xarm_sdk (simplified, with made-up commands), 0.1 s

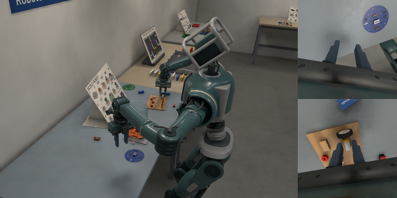R 381 -407 892, -1 -1 -100, -99 -17 1, 22. L 357 379 1022, -1 0 -100, -60 -80 1, 37. Base. Camera -77 1322 1819, 27 -84 -48, -94 -33 4
right.set_servo_cartesian([381.0, -407.2, 892.3, 179.6, -0.5, -80.1])
right.set_gripper_position(171)
left.set_servo_cartesian([357.4, 379.2, 1022.2, 179.6, 0.2, -37.1])
left.set_gripper_position(287)
base.move(0.0, 0.0, 0.0)

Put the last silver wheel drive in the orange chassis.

right.set_servo_cartesian([381.0, -407.2, 889.3, 179.7, -0.5, -80.1])
left.set_servo_cartesian([357.8, 379.2, 1022.2, 179.6, 0.2, -37.1])
base.move(-0.2, 0.1, 0.0)
